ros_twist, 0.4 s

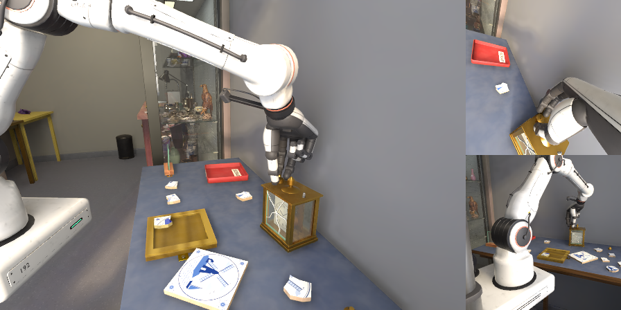R 727 162 159, -2 0 -100, 54 84 -1, 24, tips 22 43 177, 34 88 178, 9 89 178, -14 60 81, -32 59 73. Base. Camera 627 -439 398, -4 95 -30, 100 4 -1

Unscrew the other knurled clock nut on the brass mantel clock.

twist: {linear: {x: -0.002, y: 0.002, z: 0.000}, angular: {x: -0.01, y: 0.00, z: -1.08}}
gripper: {position: 0.025}
thumb: {thumb_x: 0.000, thumb_y: 0.000, thumb_z: 0.000}
index: {index_x: 0.000, index_y: 0.003, index_z: 0.000}
middle: {middle_x: 0.000, middle_y: 0.000, middle_z: 0.000}
ring: {ring_x: 0.001, ring_y: -0.004, ring_z: 0.022}
little: {little_x: 0.003, little_y: -0.008, little_z: 0.022}
cmd_vel: {linear: {x: 0.000, y: 0.000}, angular: {z: 0.000}}
